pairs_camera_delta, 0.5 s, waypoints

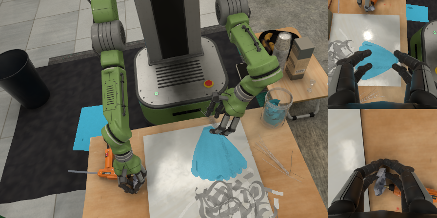R -106 279 975, 16 82 55, -99 14 8, 0, tips 18 -3 148, 18 9 148, -18 14 147, -18 -15 147. L 172 46 907, -40 59 71, -11 -79 60, 50, tips 18 33 147, 18 -33 147, -18 -33 147, -18 33 147. Camera 949, -15 -58 -80

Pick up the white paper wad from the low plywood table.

R: position x=+9 y=-5 z=-2 rotation rx=+0.1 ry=+0.0 rz=+0.2 grip=+1 thumb thumb_x=+0 thumb_y=+5 thumb_z=-2 index index_x=+0 index_y=-7 index_z=-3 middle middle_x=+0 middle_y=-5 middle_z=-1 ring ring_x=+0 ring_y=+5 ring_z=-1 | L: position x=+0 y=+0 z=+0 grip=+1 thumb thumb_x=+0 thumb_y=+1 thumb_z=+0 index index_x=+0 index_y=+0 index_z=+0 middle middle_x=+0 middle_y=+0 middle_z=+0 ring ring_x=+0 ring_y=+0 ring_z=+0
